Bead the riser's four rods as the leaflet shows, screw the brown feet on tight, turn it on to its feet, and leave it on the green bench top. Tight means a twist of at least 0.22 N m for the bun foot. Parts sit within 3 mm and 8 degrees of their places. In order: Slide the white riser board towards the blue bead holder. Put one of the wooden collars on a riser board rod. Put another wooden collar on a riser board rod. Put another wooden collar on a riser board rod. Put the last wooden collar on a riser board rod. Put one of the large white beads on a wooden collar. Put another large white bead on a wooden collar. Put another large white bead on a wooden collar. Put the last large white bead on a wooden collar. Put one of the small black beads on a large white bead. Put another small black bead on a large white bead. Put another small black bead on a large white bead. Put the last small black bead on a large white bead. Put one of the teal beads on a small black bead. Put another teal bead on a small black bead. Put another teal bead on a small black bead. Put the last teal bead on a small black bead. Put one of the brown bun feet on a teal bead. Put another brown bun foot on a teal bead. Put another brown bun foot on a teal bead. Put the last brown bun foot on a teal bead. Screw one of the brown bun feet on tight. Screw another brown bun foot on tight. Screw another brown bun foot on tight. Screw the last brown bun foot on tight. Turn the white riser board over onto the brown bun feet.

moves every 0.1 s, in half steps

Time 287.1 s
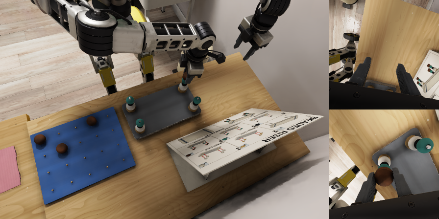C566 R535659353500600500500500400035e468588332 L586644376500600500547500412052e591602447

R500502500500600500500
R500502500500600502500
R500502500500600502500e504480511
R500502500500600500500
R500502500500600500500
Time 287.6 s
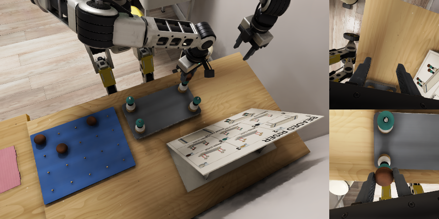C566 R535659353500600500418500442035e468583334 L586645377500600500547500412052e591602447

R500502500500600500500
R500502500500600500500
R500502500500600502500
R500502500500600500500
R500502500500600500500
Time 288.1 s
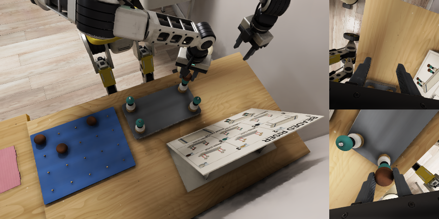C566 R535659353500600500406500533035e469579337 L586644377500600500547500412052e591602447

R500502500500594502500
R500502500500582500500
R500502500500550500500
hold
hold
